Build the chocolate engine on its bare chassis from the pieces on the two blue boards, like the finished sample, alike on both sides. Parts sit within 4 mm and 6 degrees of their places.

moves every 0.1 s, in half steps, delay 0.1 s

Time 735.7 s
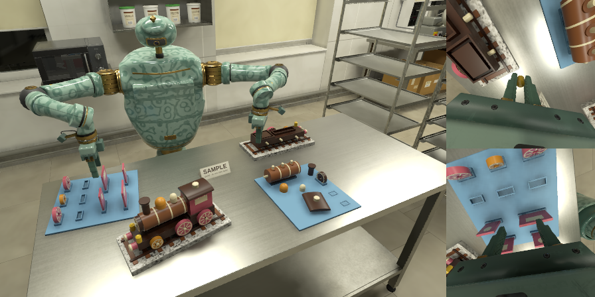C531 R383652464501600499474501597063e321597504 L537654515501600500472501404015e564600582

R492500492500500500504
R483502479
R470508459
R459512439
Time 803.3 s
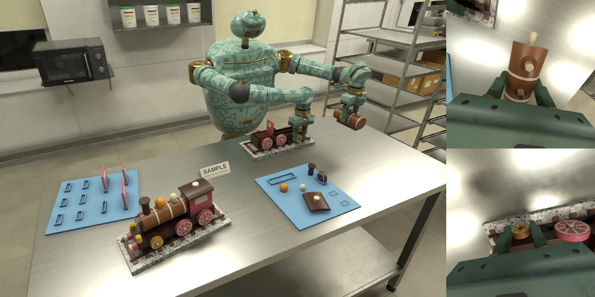C531 R588669547501600500409501458037e516604533 L643646546500600501587499549054e652613614

R494498513
R496498509
hold
hold
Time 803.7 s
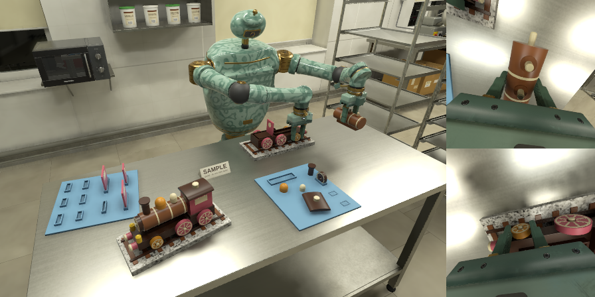C531 R587669549501600500409501458037e516604533 L643646546500600501587499549054e652613614

hold
hold
R497500501500500500510
hold
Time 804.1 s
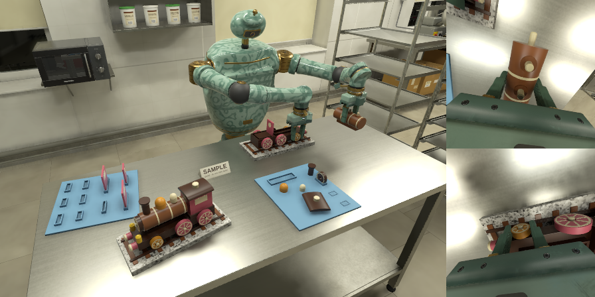C531 R587669549501600500409501458040e516604533 L643646546500600501587499549054e652613614

R499498502
R499488502
R499476502
R499454502
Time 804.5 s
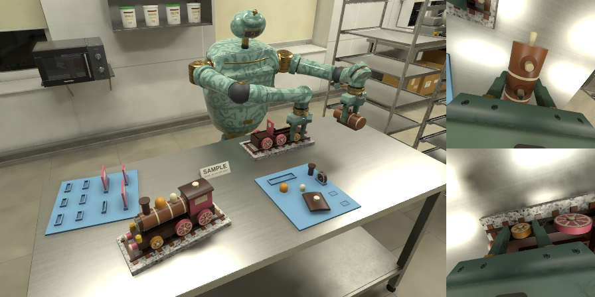C531 R587667549501600500409501459047e516603533 L643646546500600501587499549054e652613614

R499432502
R499414502 L492494503500506500500
R498408499 L481494505500512500500
R490420493 L462492507500524500500e502488501
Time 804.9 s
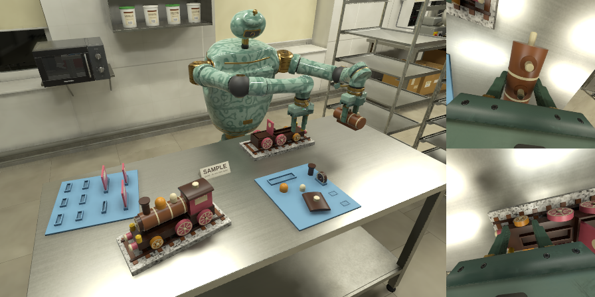C531 R587653549501600500409501458047e515592533 L642646546500600501589499546054e652613614

R478446486500498500500 L441488509500538500500e501488498
R459474469 L424486510500550500500e498488490
R440494452500496500500 L411486509500558500500e495484482
R423506440500494500500 L406484509500562500500e491486476
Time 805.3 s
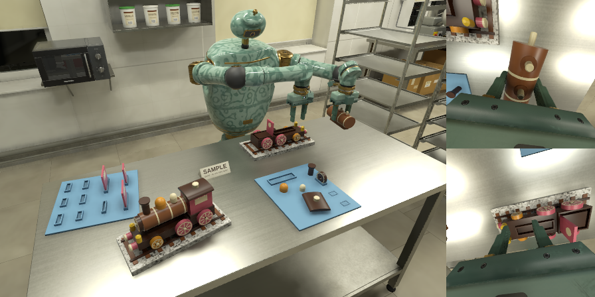C531 R581643544501600499410501457047e507588528 L629644548501600501599499517054e651611612

R415506435500494500473 L403482512500564500500e487482470
R414506432501496503500 L403484512500562500500e484484467
R411508428501496503500 L403484512499564502500e478484460
R412508431500494500500 L404486510501564503500e475482456
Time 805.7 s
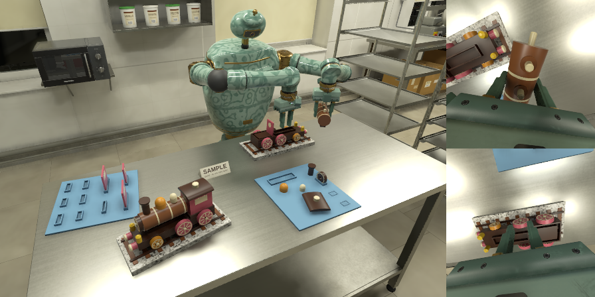C531 R563645530501600500411501454020e488588521 L608642550501600500596499471054e648608605

R412506431500494500500 L404484510500564500500e469484451
R412506431499494502500 L404484510500562500500e465480450
R414506432499494502500 L406484511500562500500e460482447
R413506429 L412486512500558500500e457490448
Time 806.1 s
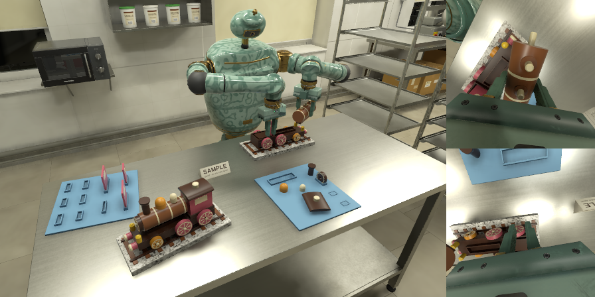C531 R544646515501600500414501450020e469589519 L588639552501600500572500430054e640604594

R413506429500496500500 L422490509499550502500e458498456
R413506429500494500500 L442504507501538503500e468506469
R416506433499494502500 L464524506500524500500e481512483
R415508430499494502500 L483546504500512500500e492530494
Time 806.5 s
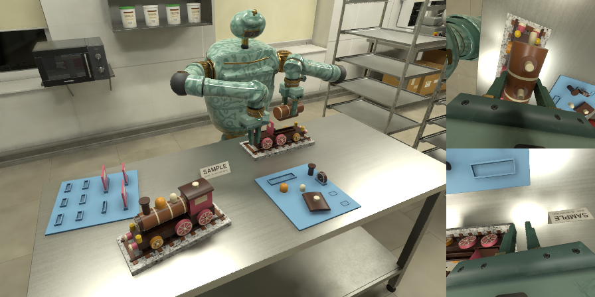C531 R526648499501600500416501446020e455589520 L573640554500600500544500410054e633605587

R415506430500494500500 L493560501e498550504
R421506437498496499500 L499554502e499548506
R434504447497496501500 L501534503e499532506
R451502461 L501514503e500514504
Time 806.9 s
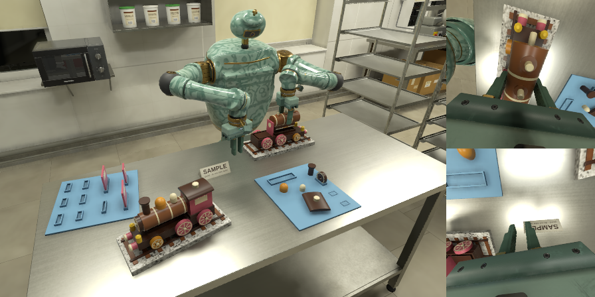C531 R509650485502600500418501443020e445590523 L572652554501600500541500409054e633615588

R469500476 L499502502e499504502
R483500488 Le500498500
hold
hold
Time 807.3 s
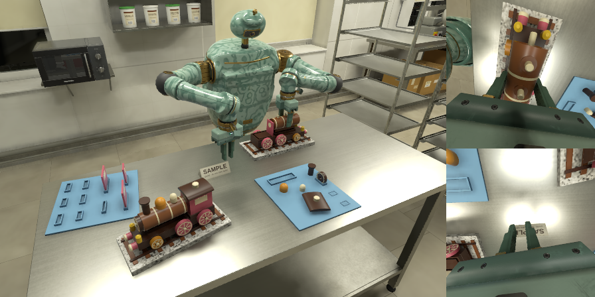C531 R503650480501600500418501442020e444590523 L572653554501600500541500409054e632615588

R501498503500498500500
hold
R499498502500500500500
hold
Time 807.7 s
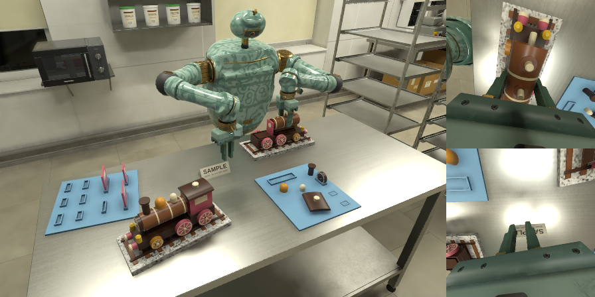C531 R503650480501600500419501442020e444590523 L572653554501600500541500409054e633615588

L500496500499500502500
L501498498
L500502500499500502500
L499504502
L499506502
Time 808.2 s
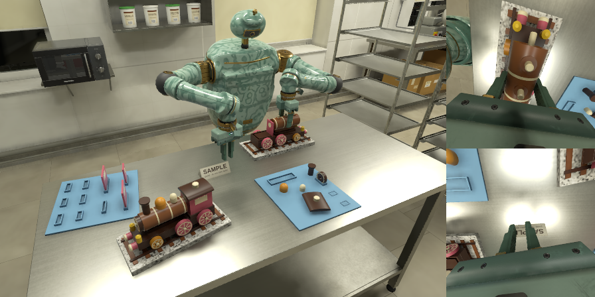C531 R503650480501600500419501442020e444590523 L572654554499600500541500409054e633617588

L500506500
L500508500
L499508502
L499504502
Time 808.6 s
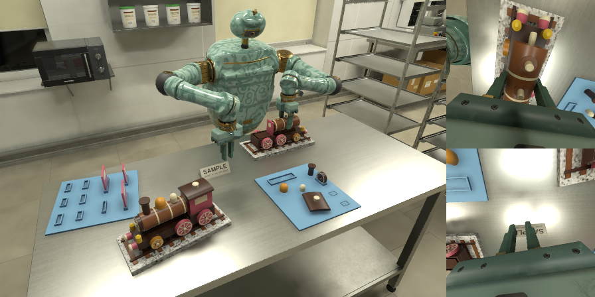C531 R503650480501600500419501442020e444590523 L572656553499600500541500409054e633619589

L499500502
hold
L499498502
hold
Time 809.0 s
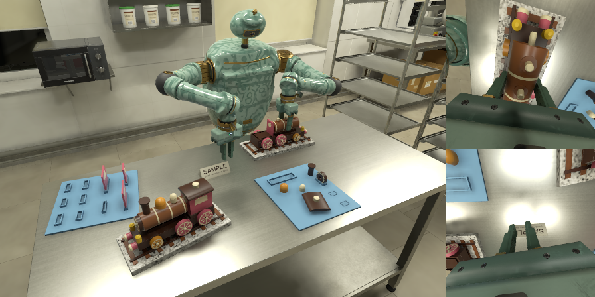C531 R503650480501600500419501442020e444590523 L572657554500600500541500409054e632619589

hold
hold
hold
hold
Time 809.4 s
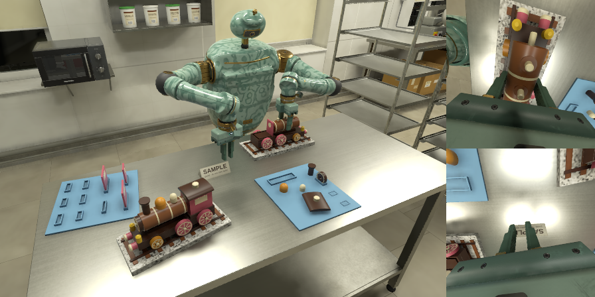C531 R503650480501600500419501442020e444590523 L572657554500600500541500409054e632619589

L499498502499500502511
L499502502
L500502500
L500492500
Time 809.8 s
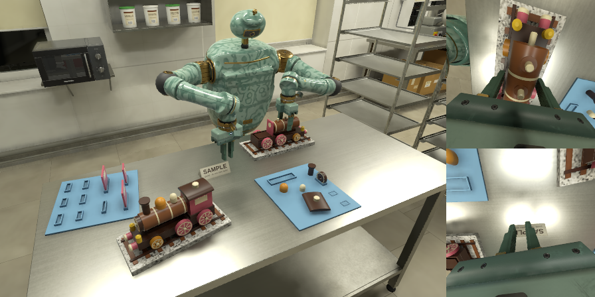C531 R503650480501600500419501442020e444590523 L572657554499600500541500409065e633620589

L499478502501500498500
L501458503
L501438503500498500500
L511434500500488500500
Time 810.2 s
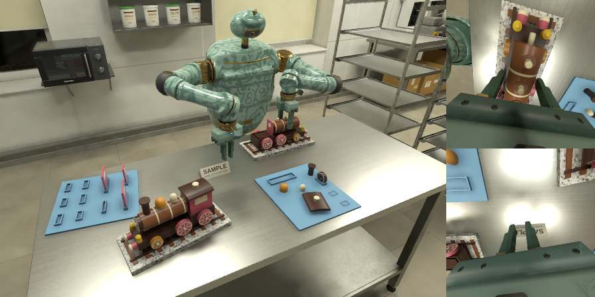C531 R503650480501600500419501442020e444590523 L572651554500600500541500409065e633612588

L523444497500476500500
L538462493500462500500
L552478490500448500500
L562490488500438500500
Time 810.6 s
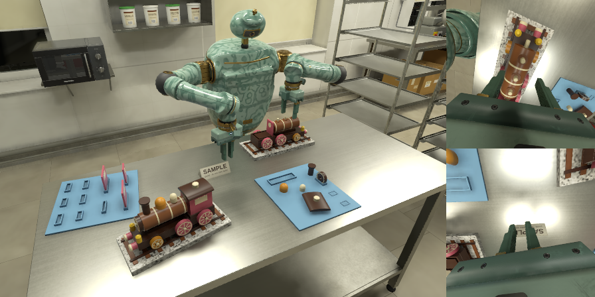C531 R503650480501600500419501442020e444590523 L578641552500600500560500420065e638602592

L562496488500436500500
L562500488500436500500
L564500489500436500488
L564502489501436498500
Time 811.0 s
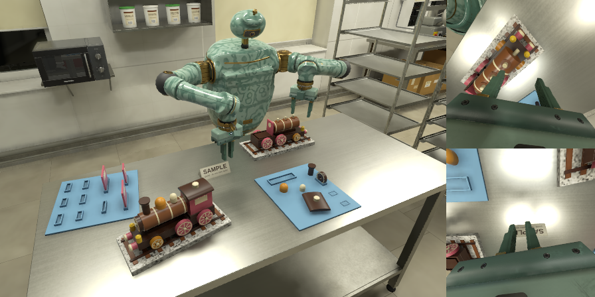C531 R503650480501600500419501442020e444590523 L592640549499600500590500457065e644599599

L563504486501438498500
L562506488500436500500
L562506488498436499500
L562506488498438499500
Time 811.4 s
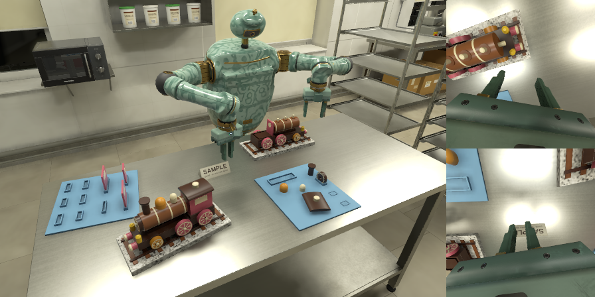C531 R503650480501600500419501442020e444590523 L606641547500600500600500504053e648597605

L563508486500436500500
L563508486500436500500
L565506487501436498500
L562506488501438498500
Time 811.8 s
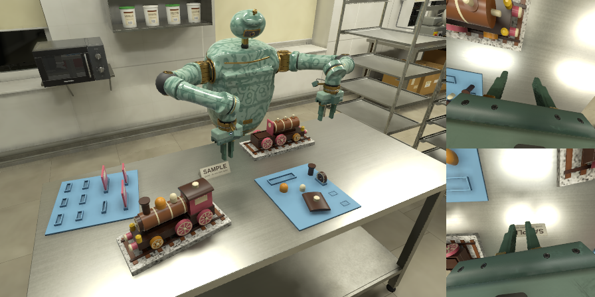C531 R503650480501600500419501442020e444590523 L619643544500600500587500549053e650596609

L562506488500436500500
L563506486498436499500
L565506487498436499500
L563506486500438500500
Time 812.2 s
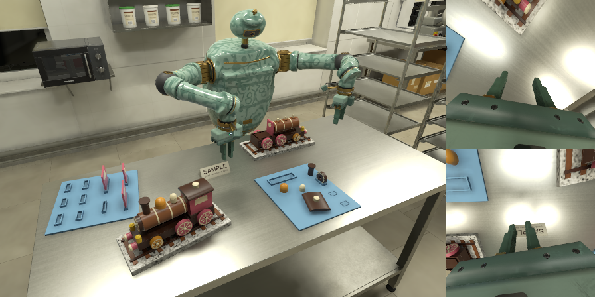C531 R503650480501600500419501442020e444590523 L633645541500600500555500584053e651595611

L563508486501436498500
L563506486501436498500
L563506486498436499500
L563506486498438499500
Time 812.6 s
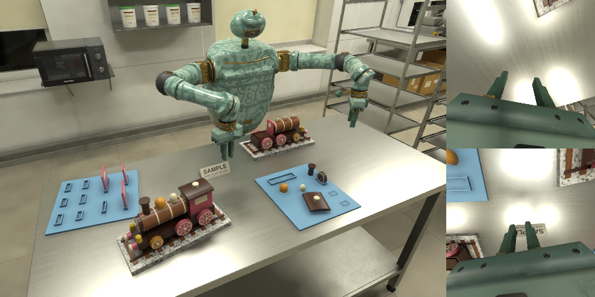C531 R503650480501600500419501442020e444590523 L647647538500600501510499599053e650595609

L563508486500436500500
L545506491501452498500
L521502496
hold
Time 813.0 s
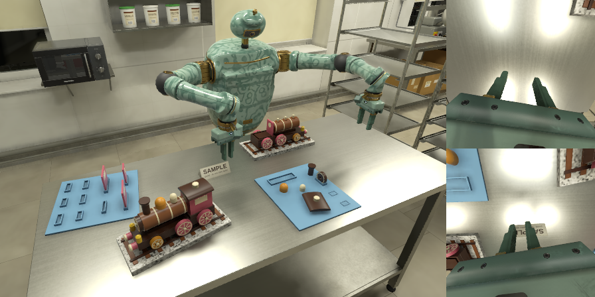C531 R503650480501600500419500442020e444590523 L658648535500600501471499596053e649595607

hold
hold
L499498502500500500500
L504498500500494500500
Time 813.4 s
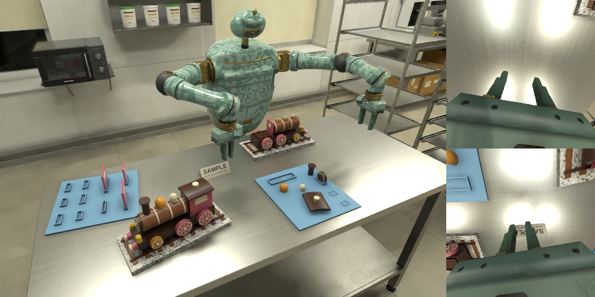C531 R503650480501600500419501442020e444590523 L658648535501600501471499596053e649595607

L528502495500470500500
L551506489500450500500
L553506488500446500500
L546504490498452499500
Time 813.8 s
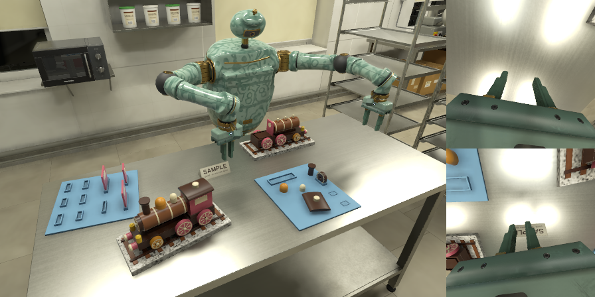C531 R503650480501600500419500442020e444590523 L667649534500600501445499583053e646595602

L533502495498466499500
L520500498498480499500
L509500500
L503500499500498500500
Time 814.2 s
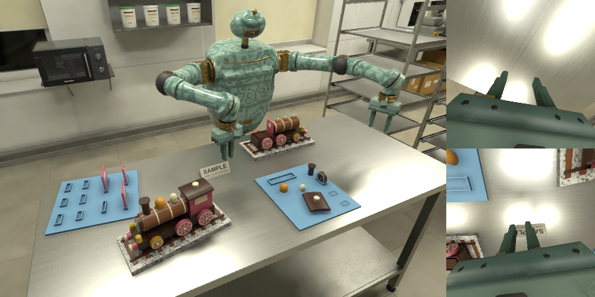C531 R503650480501600500419500442020e444590523 L672650533500600500431500572053e644596600

hold
hold
B500499498
L499498502 B501493489
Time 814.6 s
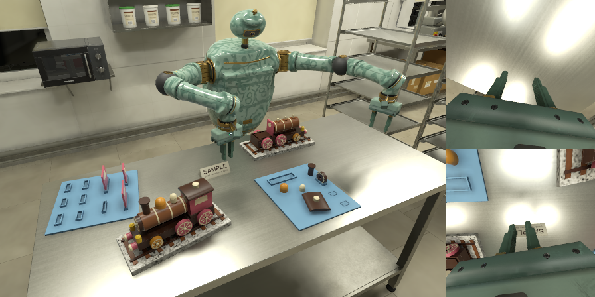C531 R503650480501600500418500442020e444590523 L671650532500600501431500572053e644596599

B502483474
L493496497501500498500 B503472457
B503463443
R494502499 L494496499 B503458436
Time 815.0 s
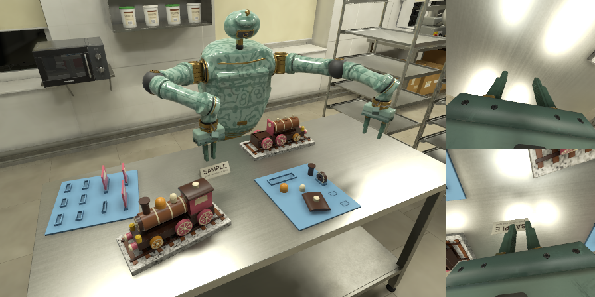C531 R475650477501600499412500452020e421590527 L648650510500600501440500580053e629596579

B502456434
B502459438
B503465446
B503474459
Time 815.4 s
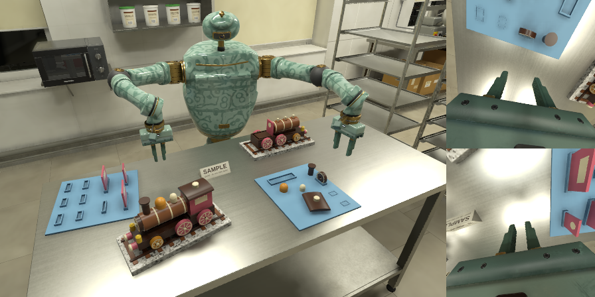C531 R429650480501600499405501469020e386590539 L605650480501600501456500590053e599596552

B501485477
hold
hold
hold
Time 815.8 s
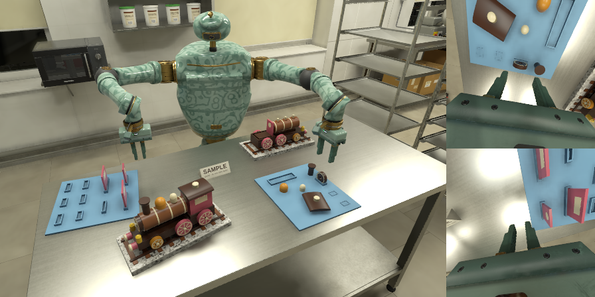C531 R420650483501600499404501473020e379590543 L596650475501600501459500591053e593596547

hold
hold
hold
hold
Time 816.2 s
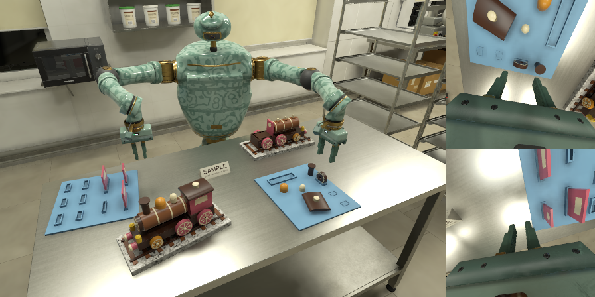C531 R420650482501600499404501473020e379590543 L596650475501600501459500591053e593596547

hold
hold
R488500501 L501506503
R476504500 L503516503
R453508497 L503534503
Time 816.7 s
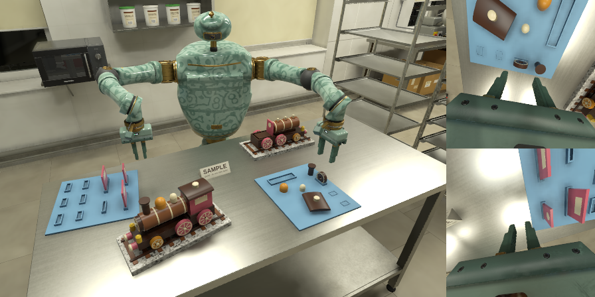C531 R418650482501600499404501473020e378591544 L596651475501600501459500591053e593597547

R434514495 L501550503
R425518496 L501556503
R434522497 L502552501
R457524499 L502542501
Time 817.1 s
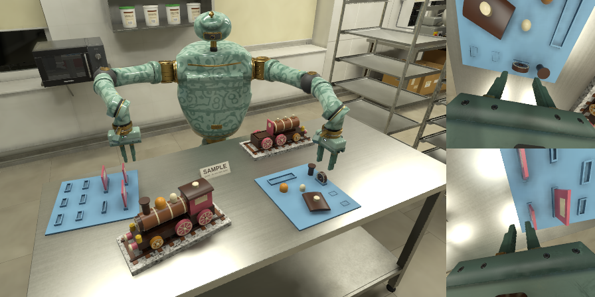C531 R405654481501600499404501473020e373593547 L597662476501600501459500591053e593603548

R480522500 L500524500
R494512499500500500500 L499510502
L499502502
hold
